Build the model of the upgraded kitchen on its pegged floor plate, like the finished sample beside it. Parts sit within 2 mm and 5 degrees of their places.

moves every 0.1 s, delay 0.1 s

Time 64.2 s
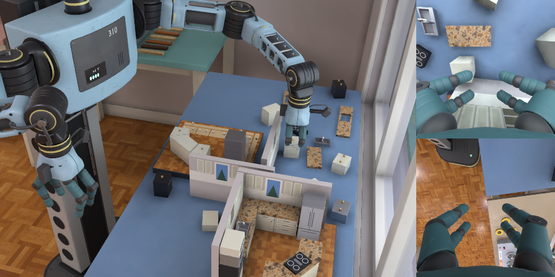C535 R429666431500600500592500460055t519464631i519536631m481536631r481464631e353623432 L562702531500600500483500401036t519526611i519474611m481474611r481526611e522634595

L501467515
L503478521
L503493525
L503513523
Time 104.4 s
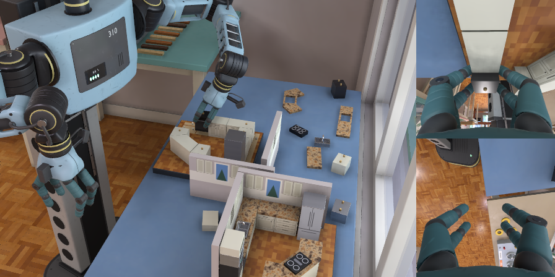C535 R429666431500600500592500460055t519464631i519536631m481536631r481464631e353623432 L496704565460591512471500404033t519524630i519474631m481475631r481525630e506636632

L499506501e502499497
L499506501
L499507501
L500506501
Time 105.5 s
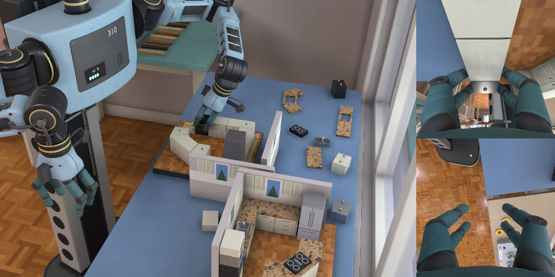C535 R429666431500600500592500460055t519464631i519536631m481536631r481464631e353623432 L496707566460591513470500405034t519524631i519474631m481475631r481525630e507637631

L500499501t500505500i500495500m500495500r500505500
L500495501t500508500i500494500m500493500r500507500
L499487501t500506500
L499478501i500497500m500497500
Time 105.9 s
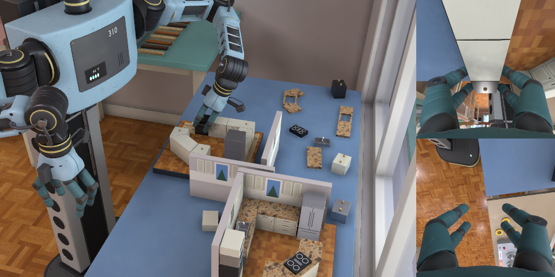C535 R429666431500600500592500460055t519464631i519536631m481536631r481464631e353623432 L496706565460591513470500405046t519531631i519468631m481469631r481531631e507637631

L499470501i500499500
L499467501
L499475500
hold
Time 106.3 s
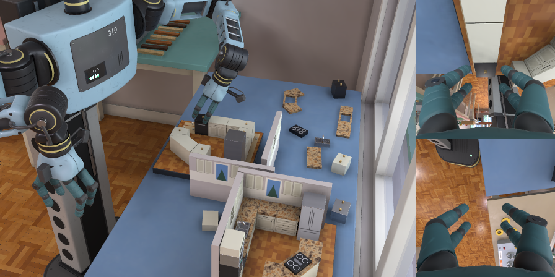C535 R429666431500600500592500460055t519464631i519536631m481536631r481464631e353623432 L496697566460591512470500404050t519533631i519467631m481467631r481533630e506634633

hold
hold
L499499501
hold
B503500503
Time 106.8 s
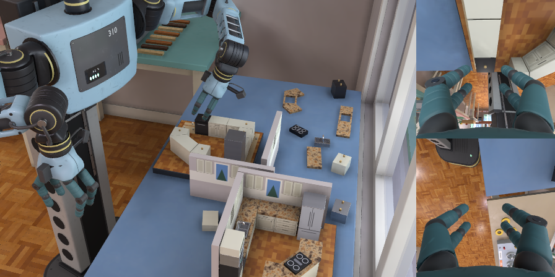C535 R429666431500600500592500460055t519464631i519536631m481536631r481464631e353623432 L496695565460591513470500405050t519533631i519467631m481467631r481533630e506633633

B512498512
B525496524
B537495536
B546495545
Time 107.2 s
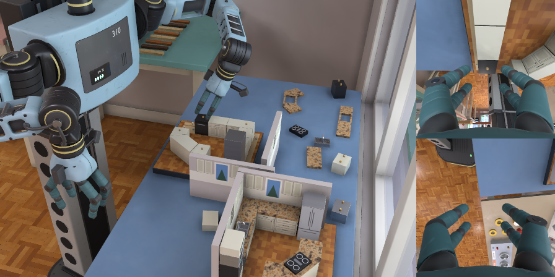C535 R439665429501600500594499465055t519464631i519536631m481536631r481464631e361623427 L500694566460591510475500403050t519533631i519467631m481467631r481533630e507633633

B551494550
B552494550
B549494548
B543495542
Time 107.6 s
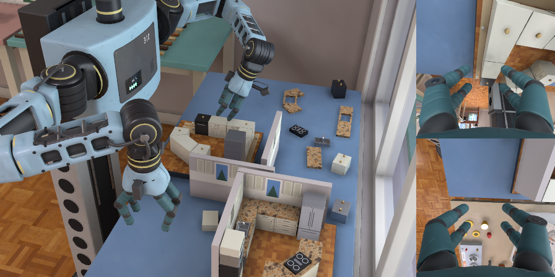C535 R476666420500600500598500479055t519464631i519536631m481536631r481464631e397623408 L515695565458591505490500401050t519533631i519467631m481467631r481533630e511633634

B533496533
B521497521
B509499509
hold
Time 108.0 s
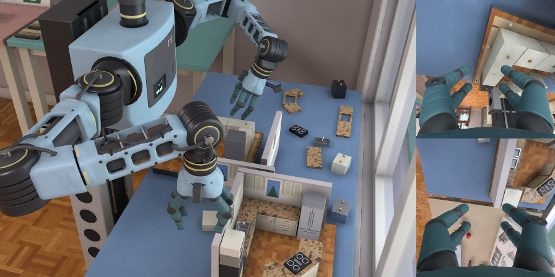C535 R497666419500600500599500488055t519464631i519536631m481536631r481464631e422622399 L524695566458591501499500400050t519533631i519467631m481467631r481533630e513633635

hold
hold
hold
hold
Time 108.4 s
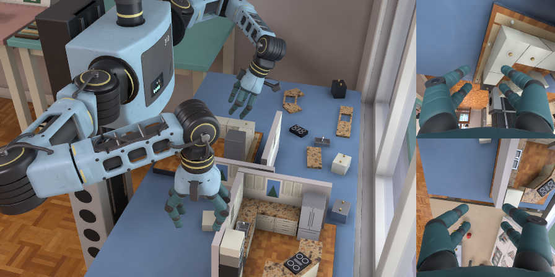C535 R495666419500600500599500488055t519464631i519536631m481536631r481464631e423622399 L522695567458591501499500400050t519533631i519467631m481467631r481533630e513633635

hold
hold
hold
hold
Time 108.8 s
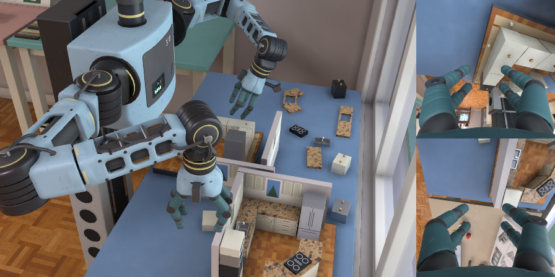C535 R496666419500600500599500488055t519464631i519536631m481536631r481464631e423623399 L523695567458591501499500400050t519533631i519467631m481467631r481533630e514633635

hold
L504485498
L510470496500499499500
L523457490500497499500
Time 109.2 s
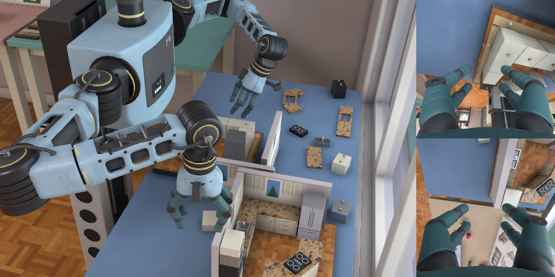C535 R496666419500600500599500488055t519464631i519536631m481536631r481464631e424623398 L524692566458591501499500400050t519533631i519467631m481467631r481533630e514633634

L535452484500496498500
L546455479500494497500
L552462476500492496500
L558476473500488495500
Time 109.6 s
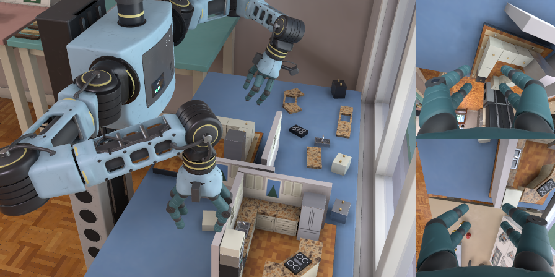C535 R496666419500600500599500488055t519464631i519536631m481536631r481464631e424623398 L536677561461592499504500400050t519533631i519467631m481467631r481533630e520632630

L563489470501485494500
L566501468501481492500e530502462
L567510467502478490500e528500460
L566517466503475489500
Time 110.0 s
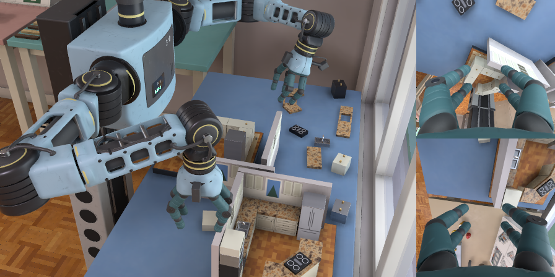C535 R496666419500600500599500488055t519464631i519536631m481536631r481464631e423623399 L555673552466594494519501402050t519533631i519467631m481467631r481533630e531632618

L565521465504473488500
L563524464506469486500
L561527463508466485500
L555531461510464485500
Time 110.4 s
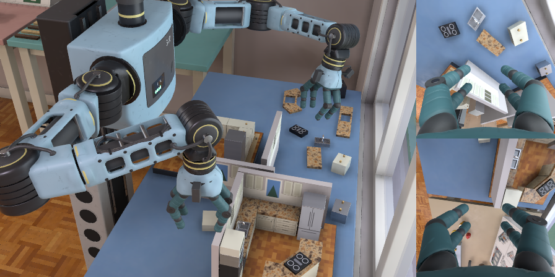C535 R496666419500600500599500488055t519464631i519536631m481536631r481464631e423622399 L580681539481598491552502414050t519533631i519467631m481467631r481533630e539633604

L548535462510465487500
L535541467509471489500
L523544475507479492500
L511542485504487494500
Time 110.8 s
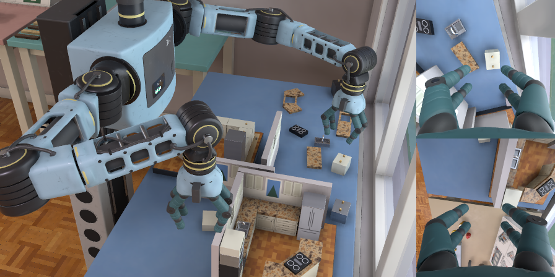C535 R496666419500600500599500488055t519464631i519536631m481536631r481464631e423622399 L594691527495600497578502437050t519533631i519467631m481467631r481533630e543635584

L505535493
L501523499
hold
hold
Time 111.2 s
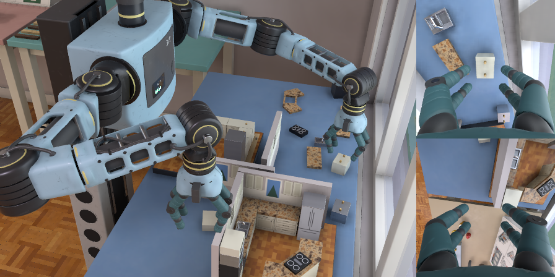C535 R496666419500600500599500488055t519464631i519536631m481536631r481464631e423622399 L598704523500600500584500446050t519533631i519467631m481467631r481533630e543639576

hold
L499500501
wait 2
L499513501
L499525502
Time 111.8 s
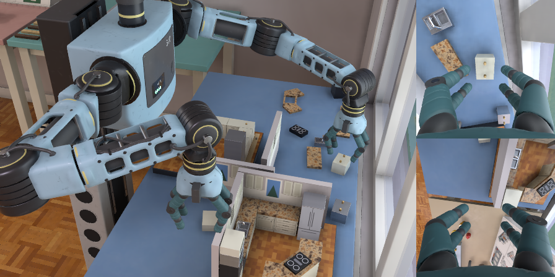C535 R496666419500600500599500488055t519464631i519536631m481536631r481464631e423622399 L598705523500600500584500446050t519533631i519467631m481467631r481533630e543640577

L500532502
L500529501
L499519501
L499509501
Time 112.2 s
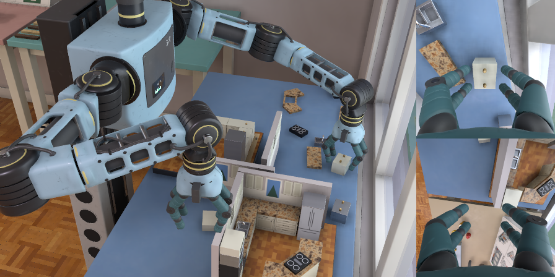C535 R496666419500600500599500488055t519464631i519536631m481536631r481464631e423622399 L598713524500600500584500446050t519533631i519467631m481467631r481533630e542644574

hold
hold
hold
Lt500494500i500506500m500506500r500495500
Lt500488500i500512500m500512500r500489500
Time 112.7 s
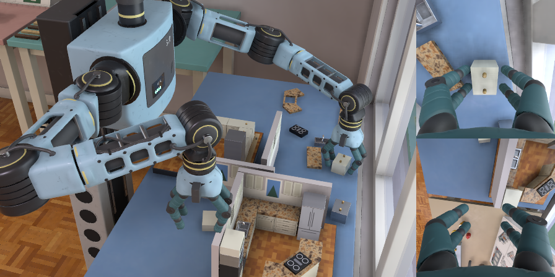C535 R496666419500600500599500488055t519464631i519536631m481536631r481464631e423622399 L598716524500600500584500446050t519533631i519467631m481467631r481533630e541645573

Li500512500m500512500r500488500
Lt500496500i500507500m500507500r500492500
Lt500494498i500511497m500510497r500491498
Lt500486495i500524491m500523491r500479492
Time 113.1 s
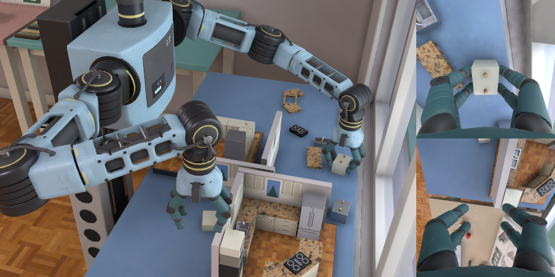C535 R496666419500600500599500488055t519464631i519536631m481536631r481464631e423622399 L598716524500600500584500446036t519526631i519473632m481474632r481526631e541645573

Lt500480492i500532486m500531486r500470487
Lm500530487
Li500530487r500471488
hold
hold
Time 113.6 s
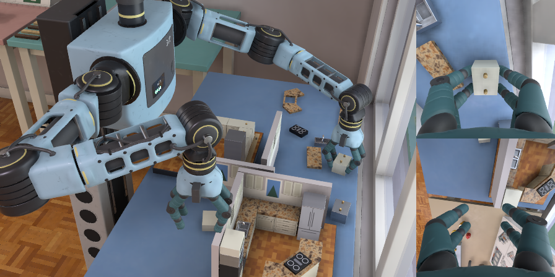C535 R496666419500600500599500488055t519464631i519536631m481536631r481464631e423622399 L598716524500600500584500446033t519525630i519475631m481475631r481525630e541645573

L499486501
L499472501
L499454501
L499442501
L499434501
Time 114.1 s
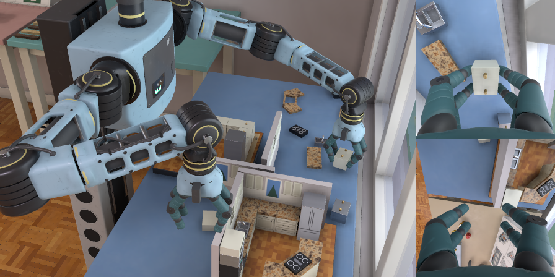C535 R496666419500600500599500488055t519464631i519536631m481536631r481464631e423622399 L598709524500600500584500446033t519525630i519475631m481475631r481525630e542642576

L499431502
L499436501
L499446501
L499464501
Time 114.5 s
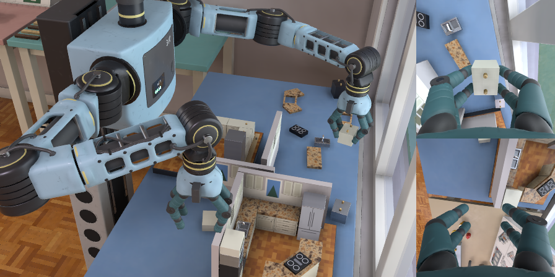C535 R496666419500600500599500488055t519464631i519536631m481536631r481464631e423622399 L598687524501600500584499446033t519525630i519475631m481475631r481525630e544632579

hold
hold
hold
hold
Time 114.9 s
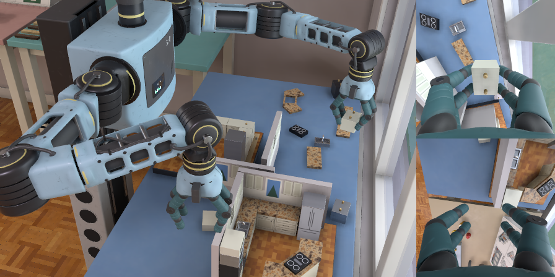C535 R496666419500600500599500488055t519464631i519536631m481536631r481464631e423622399 L598678524500600500584500446033t519525630i519475631m481475631r481525630e544628579

B499500500
B493499500
B481496500
B467493500
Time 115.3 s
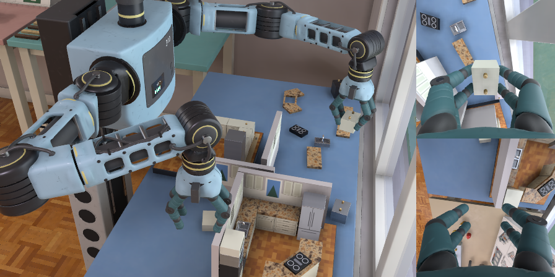C535 R495666419500600500599500488055t519464631i519536631m481536631r481464631e422622399 L597679524500600500584500446033t519525630i519475631m481475631r481525630e543628579

B455490500
B446489499
B441488499
B441488500
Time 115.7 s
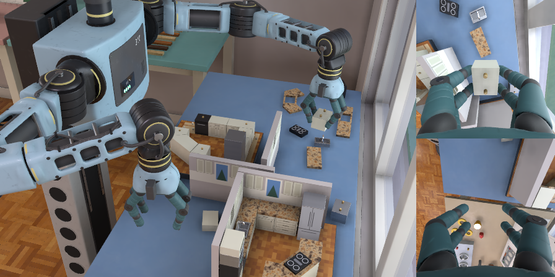C535 R473666421500600500599500488055t519464631i519536631m481536631r481464631e403622400 L574677525500600500584500446033t519525630i519475631m481475631r481525630e525628581

B444488500
B449490500
B458491499
B470494500
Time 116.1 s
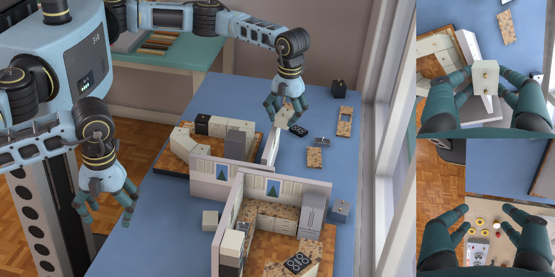C535 R449666423500600500599500488055t519464631i519536631m481536631r481464631e378623402 L550678527500600500584500446033t519525630i519475631m481475631r481525630e500628582

B483497500
B493497500
B495493500
B493490500
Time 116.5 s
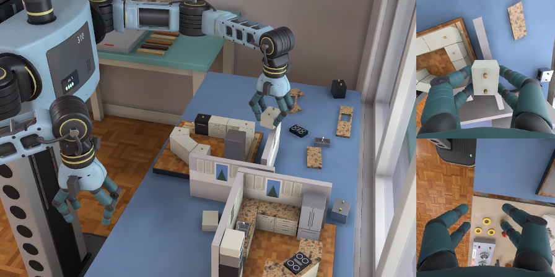C535 R442666423500600500599500488055t519464631i519536631m481536631r481464631e369623403 L544678528500600500584500446033t519525630i519475631m481475631r481525630e490628582

B494493500
hold
hold
hold
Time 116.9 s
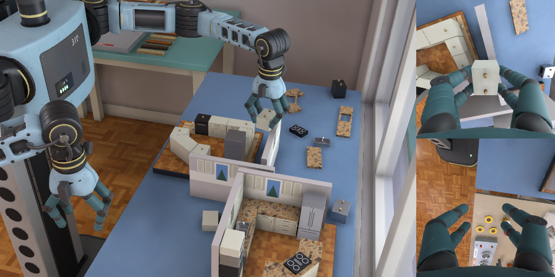C535 R438666420501600500599499488055t519464631i519536631m481536631r481464631e366622401 L540677525501600500584500446033t519525630i519475631m481475631r481525630e488628581

hold
hold
hold
L497498501
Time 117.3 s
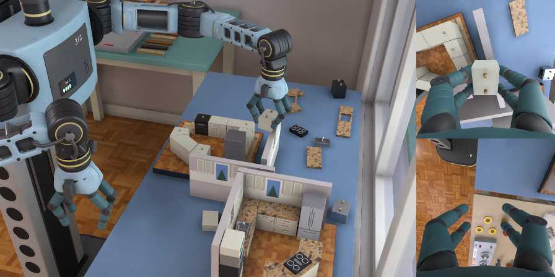C535 R440666421500600500599500488055t519464631i519536631m481536631r481464631e366622401 L541678525500600500584500446033t519525630i519475631m481475631r481525630e488628581

hold
Lt500482494
hold
hold
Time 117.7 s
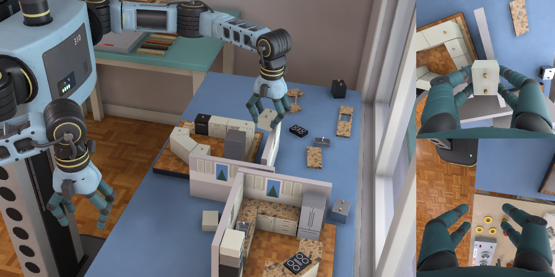C535 R439666421500600500599500488055t519464631i519536631m481536631r481464631e366622401 L541678526500600500584500446033t519525630i519475631m481475631r481525630e488628581

hold
L496487503500499500500
L492477507500497500500
L481476515500490500500
L468484523500482500500
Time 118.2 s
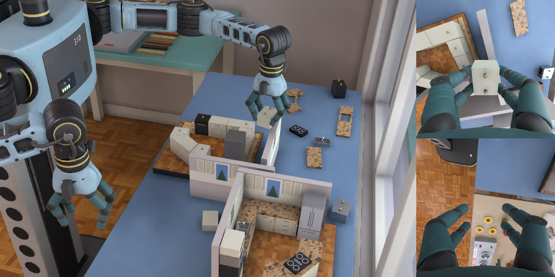C535 R439666421500600500599500488055t519464631i519536631m481536631r481464631e366622401 L541676526500600500585500447033t519525630i519475631m481475631r481525630e488627582

L456497532500469500500
L448508539500458501500
L445515541500450501500
L446517540500447501500
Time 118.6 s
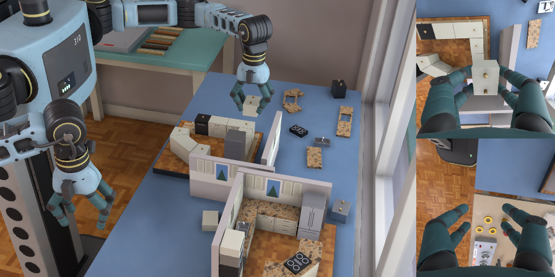C535 R439666421500600500599500488055t519464631i519536631m481536631r481464631e366622401 L528672535501600500597499475033t519525630i519475631m481475631r481525630e485628598

L448516537500446501500
L449516536500445502500
L449516536499445502500
L448517537500445502500
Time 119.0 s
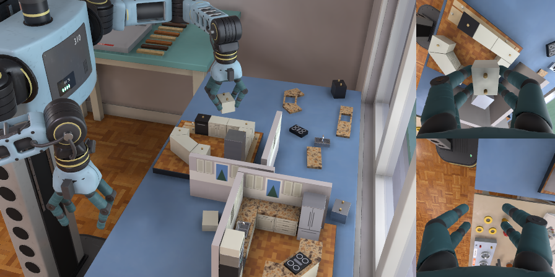C535 R439666421500600500599500488055t519464631i519536631m481536631r481464631e366622401 L511678548502600500593498536033t519525630i519475631m481475631r481525630e477632616

L445518540500446501500
L444521541500449501500
L449527537500459501500
L458533530500470502500
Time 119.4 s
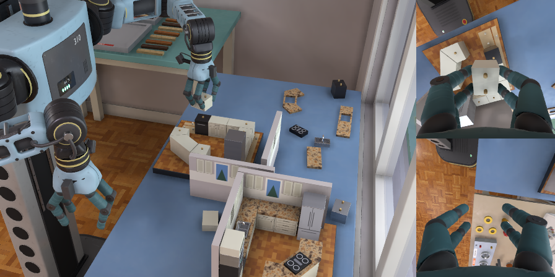C535 R439666421500600500599500488055t519464631i519536631m481536631r481464631e366623401 L493684561501600500554499584033t519525630i519475631m481475631r481525630e464632632

L474541520500482502500
L489546512
L499543506500496501500
L502535503
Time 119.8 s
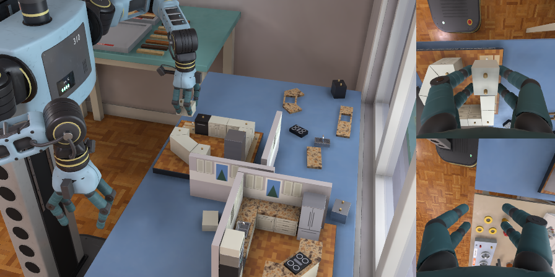C535 R439666421500600500599500488055t519464631i519536631m481536631r481464631e367623401 L483697569500600500530500596033t519525630i519475631m481475631r481525630e454632639

L501521501
hold
hold
hold
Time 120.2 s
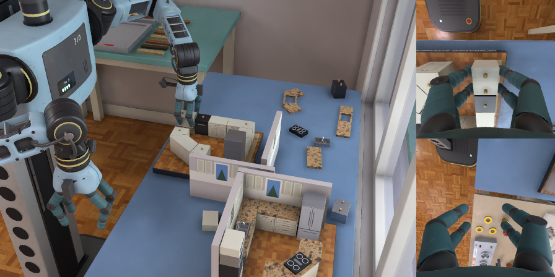C535 R439666421500600500599500488055t519464631i519536631m481536631r481464631e366623401 L484706569499600500528500596033t519525630i519475631m481475631r481525630e455634638

hold
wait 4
L501503500500501499500
L503505500499501499500
L503507500
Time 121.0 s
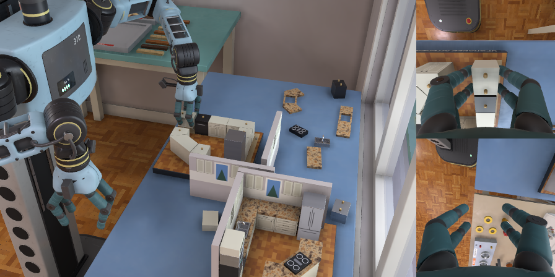C535 R439666421500600500599500488055t519464631i519536631m481536631r481464631e366623401 L484706569500600500528500596033t519525630i519475631m481475631r481525630e455634638

L501507500
L500506500
L499505500
L499506500
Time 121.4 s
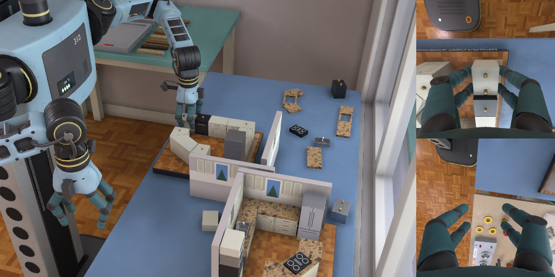C535 R439666421500600500599500488055t519464631i519536631m481536631r481464631e366623401 L485708569500600499529501596033t519525630i519475631m481475631r481525630e455635638

L499507500
hold
hold
hold
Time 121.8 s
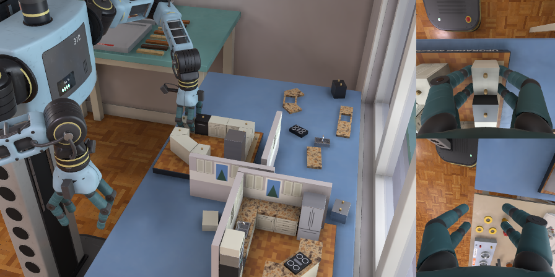C535 R439666421500600500599500488055t519464631i519536631m481536631r481464631e366623401 L485711569500600499529500596033t519525630i519475631m481475631r481525630e455636637

L499501500t500487497i500524491m500523492r500477492
Lt500495499i500508498m500508498r500492498
Lt500501500i500499500m500499500r500501500
Lt500503500i500497500m500497500r500503500
L499499501t500505500i500495500m500495500r500505500
L499495501t500507500i500493500m500492500r500506500
L499485501
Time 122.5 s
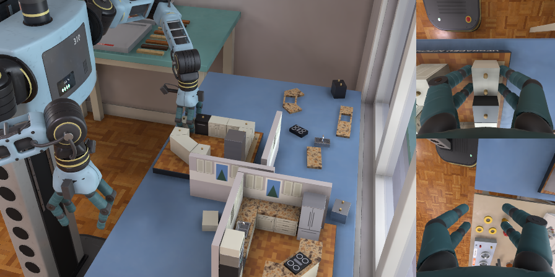C535 R439666421500600500599500488055t519464631i519536631m481536631r481464631e366623401 L485711569500600499529501596040t519528630i519472631m481472631r481529631e456636637

L499475500t500503500i500496500m500496500
L499465500i500499500
L500461501t500500501
L499470501
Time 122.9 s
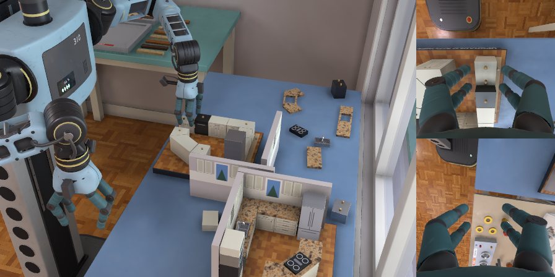C535 R439666421500600500599500488055t519464631i519536631m481536631r481464631e366623401 L485702569501600499529501596050t519533630i519467631m481467631r481533631e454634638

hold
L499495500
hold
hold
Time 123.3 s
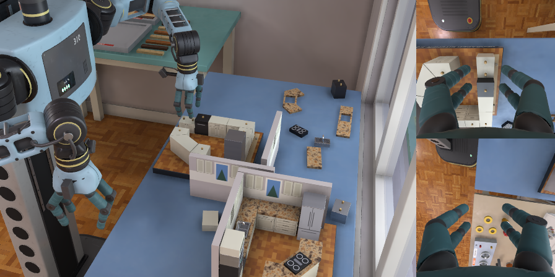C535 R439666421500600500599500488055t519464631i519536631m481536631r481464631e366623401 L485697569500600499529501596050t519533631i519467631m481467631r481533631e454632639

hold
B502502500
B506508500
B513517500
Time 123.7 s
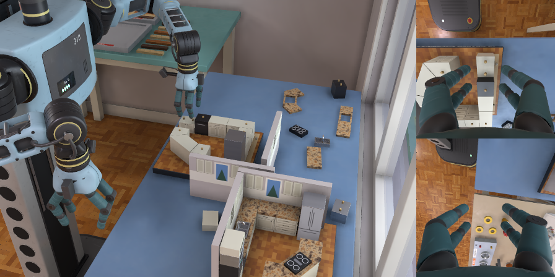C535 R440666421500600500599500488055t519464631i519536631m481536631r481464631e367623401 L485696569500600499529500596050t519533631i519467631m481467631r481533631e454632639

B519526500
B525534500
B531541501
B535546501
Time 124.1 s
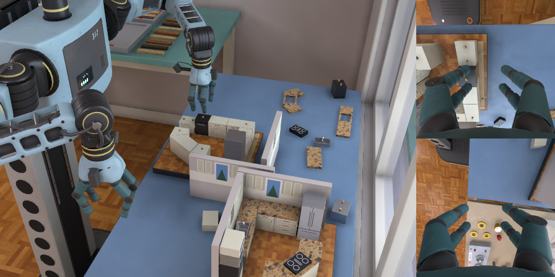C535 R452666431500600500599500488055t519464631i519536631m481536631r481464631e377623409 L497697579500600499529500596050t519533631i519467631m481467631r481533631e464632647

B537549500
B539551500
B540552500
B539552500
